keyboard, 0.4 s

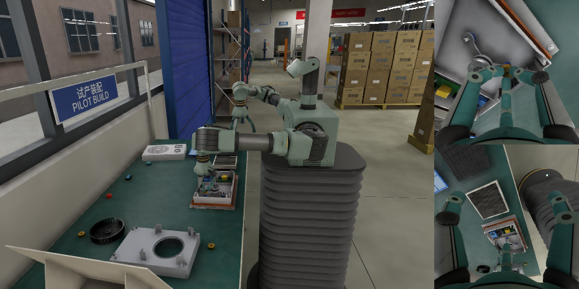R 115 502 1484, -1 100 0, 53 0 -85, 142, tips 0 -82 147, 71 41 146, -71 41 146. L -81 672 1141, 1 100 1, -44 1 -90, 12, tips 0 13 147, 11 -7 146, -13 -9 147. Base. Camera 1545, -1 36 93, 100 3 0

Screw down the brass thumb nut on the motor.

L> k1 q32 x2 index 1 0 0 middle 1 1 0
